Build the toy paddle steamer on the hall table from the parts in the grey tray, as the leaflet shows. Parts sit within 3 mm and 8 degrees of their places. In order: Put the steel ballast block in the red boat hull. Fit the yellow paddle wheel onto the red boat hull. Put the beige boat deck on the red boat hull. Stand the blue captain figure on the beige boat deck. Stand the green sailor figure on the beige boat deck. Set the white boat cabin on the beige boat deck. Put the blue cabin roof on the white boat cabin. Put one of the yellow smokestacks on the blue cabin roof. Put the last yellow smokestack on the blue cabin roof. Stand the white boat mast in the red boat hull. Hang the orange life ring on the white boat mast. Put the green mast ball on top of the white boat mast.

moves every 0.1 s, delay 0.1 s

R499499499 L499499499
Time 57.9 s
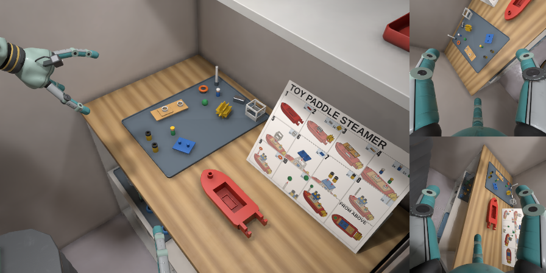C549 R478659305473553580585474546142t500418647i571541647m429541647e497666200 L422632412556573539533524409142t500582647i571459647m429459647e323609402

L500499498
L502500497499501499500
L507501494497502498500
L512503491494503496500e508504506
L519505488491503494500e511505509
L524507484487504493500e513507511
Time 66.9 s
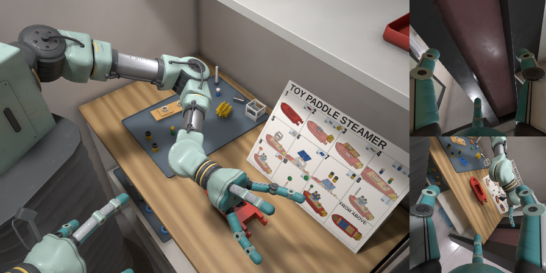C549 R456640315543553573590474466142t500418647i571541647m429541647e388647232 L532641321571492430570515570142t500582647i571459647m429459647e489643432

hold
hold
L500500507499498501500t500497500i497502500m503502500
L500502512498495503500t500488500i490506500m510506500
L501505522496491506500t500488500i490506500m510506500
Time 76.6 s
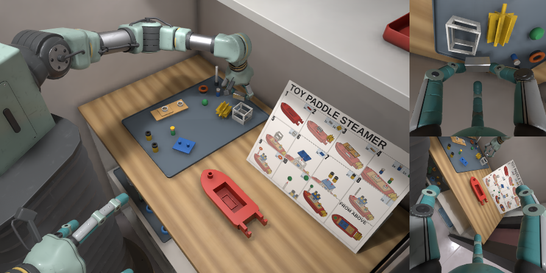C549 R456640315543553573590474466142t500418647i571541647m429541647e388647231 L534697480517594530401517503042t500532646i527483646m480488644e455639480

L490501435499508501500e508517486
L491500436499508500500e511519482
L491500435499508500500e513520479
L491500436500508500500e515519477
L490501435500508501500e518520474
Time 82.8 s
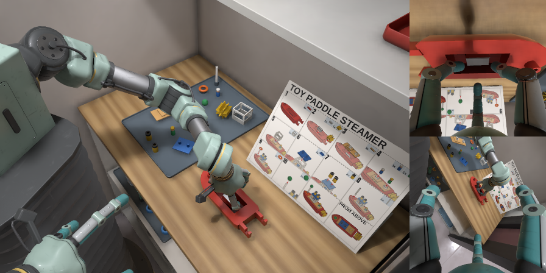C549 R456640315543553573590474466142t500418647i571541647m429541647e388647232 L521709382526594520411516543052t500537647i532482646m475486644e477661434

L499486501m496497502
Lm497498501
hold
hold
Le498505496
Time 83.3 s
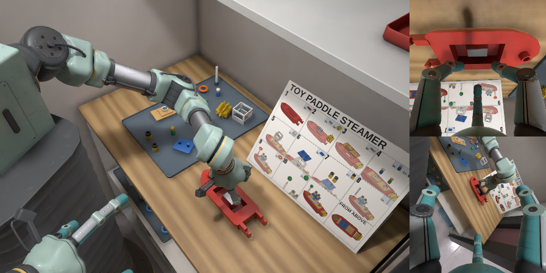C549 R456640315543553573590474466142t500418647i571541647m429541647e388647232 L522703382526594520411515543056t500537647i532482646m469482646e479658435

Le494512492
Le490519489
Le487522486
Le486523484
Le488520484
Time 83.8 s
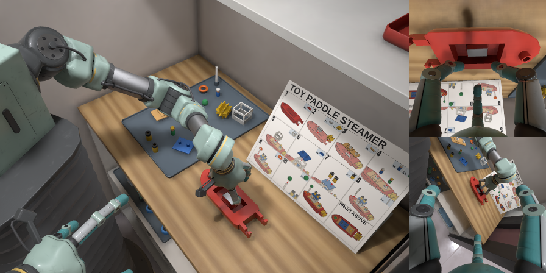C549 R456640315543553573590474466142t500418647i571541647m429541647e388647232 L522703382526594520411515543057t500537647i532482646m469482646e477663432

hold
hold
hold
L498498507t500498500i499501500m501501500e501496507
L498498517499500501500t500495500i496502500m504502500e502489520
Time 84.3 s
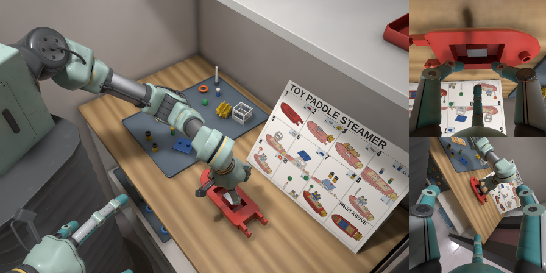C549 R456640315543553573590474466142t500418647i571541647m429541647e388647232 L522703382526594520411515543057t500537647i532482646m469482646e473668429

L498496535498501502500e501480540
L498496550497501504500t500495500i496502500m504502500e494479551
L497495562496502505500i496502500m503502500e485481555
L497495566495502506500t500493498i492505498m508505498e478484554
L497495567495502506500t500499500i498501500m501501500e475483551
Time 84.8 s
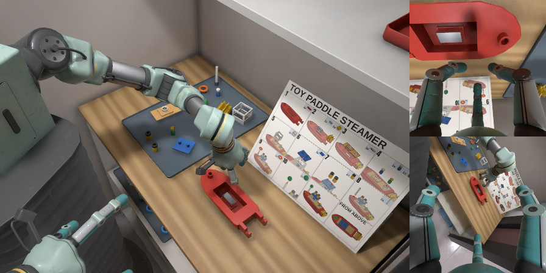C549 R456640315543553573590474466142t500418647i571541647m429541647e388647232 L521702400522596517411513543045t500530647i527484646m474485646e472661446

L497496567496502506500t500494498i493504498m507504498e475481548
L497496567496502506500t500502501i502499501m497499501e475479544
L497495567496502505500e475478540
L497495567496502505500e475477537
L496495568497502505500e477477532
